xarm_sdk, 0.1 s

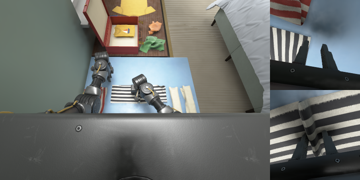R 433 -28 814, 1 0 -100, 1 100 0, 34. L 537 193 872, -13 -3 -99, 99 -2 -13, 30. Base. Head 0 66. Camera 109 0 1618, 41 0 -91, 0 -100 0
right.set_servo_cartesian([433.1, -27.7, 814.1, 179.8, 0.5, 179.6])
right.set_gripper_position(260)
left.set_servo_cartesian([536.8, 193.0, 871.7, -172.3, 2.1, 89.3])
left.set_gripper_position(231)
base.move(0.0, 0.0, 0.0)
head.move(-0.1, 66.1)

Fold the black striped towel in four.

right.set_servo_cartesian([433.3, -27.7, 812.0, 179.9, 0.0, 179.6])
right.set_gripper_position(182)
left.set_servo_cartesian([537.0, 193.0, 871.5, -172.3, 2.1, 89.3])
base.move(-0.1, 0.0, 0.0)
